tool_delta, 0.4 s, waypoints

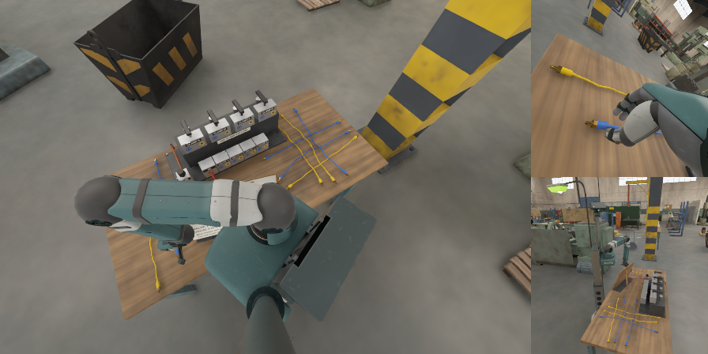R -411 942 120, 0 100 -5, -100 0 5, 29, tips 15 25 124, 21 68 125, 4 69 125. Base. Head -51 63. Camera 1811, 0 89 45, 100 0 0

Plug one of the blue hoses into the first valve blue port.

R503499538500500499504t500498500i500502500m500502500 B500500500 E500500
